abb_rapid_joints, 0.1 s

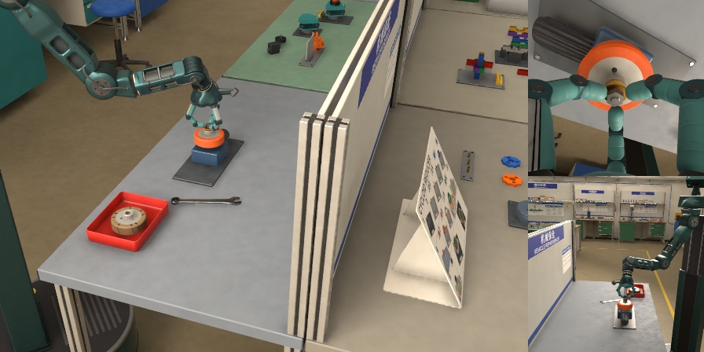R joints 20 29 74 34 -80 120, 573 -115 128, 3 -1 -100, -77 -64 -2, 24, tips 0 -20 136, 18 10 136, -17 10 136. Torso joints 829. Base. Camera -69 -1682 1059, 40 73 -55, 88 -47 2
MoveAbsJ [20.0,29.2,73.7,34.4,-80.3,120.5], vmax, fine, tool0;
g_MoveTo 23.8;
Set_thumb [0.0,-20.1,135.7];
Set_index [17.7,10.2,136.0];
Set_middle [-17.3,10.0,136.3];
Set_torso [829.4];
Set_base [0.0,0.0,0.0];

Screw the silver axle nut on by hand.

MoveAbsJ [21.0,36.2,61.2,40.0,-94.1,93.5], vmax, fine, tool0;
g_MoveTo 24.7;
Set_thumb [0.0,-21.1,135.7];
Set_index [17.0,10.1,135.9];
Set_middle [-18.3,10.0,136.3];
Set_base [0.2,0.0,0.0];
